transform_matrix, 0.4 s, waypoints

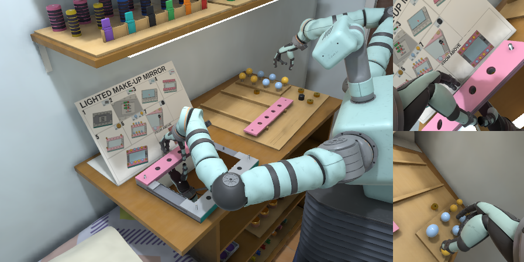R 467 -426 138, 0 1 -100, 100 -9 0, 34, tips 15 6 105, 18 73 105, 4 32 88. L 656 226 43, 0 2 -100, -98 21 0, 68, tips 13 2 104, 18 -79 105, 3 -79 105. Base. Camera 130 989 754, 41 -72 -56, -88 -47 -5
right matrix: 0.086 0.996 0.001 0.467 0.996 -0.086 0.007 -0.426 0.008 0.001 -1.000 0.138; gripper: 0.034; thumb: 0.015 0.006 0.105; index: 0.018 0.073 0.105; middle: 0.004 0.032 0.088
left matrix: -0.205 -0.979 0.002 0.656 -0.978 0.205 0.022 0.226 -0.022 0.002 -1.000 0.043; gripper: 0.068; thumb: 0.013 0.002 0.104; index: 0.018 -0.079 0.105; middle: 0.003 -0.079 0.105
base: 0.000 0.000 0.000

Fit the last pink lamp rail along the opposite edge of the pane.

right matrix: 0.086 0.996 0.002 0.467 0.996 -0.086 0.009 -0.426 0.009 0.001 -1.000 0.138; thumb: 0.015 0.006 0.104; index: 0.017 0.072 0.105; middle: 0.005 0.031 0.089
left matrix: -0.205 -0.979 -0.004 0.656 -0.979 0.205 0.021 0.226 -0.020 0.009 -1.000 0.073; gripper: 0.066; thumb: 0.013 0.000 0.105; index: 0.018 -0.078 0.105; middle: 0.004 -0.078 0.105
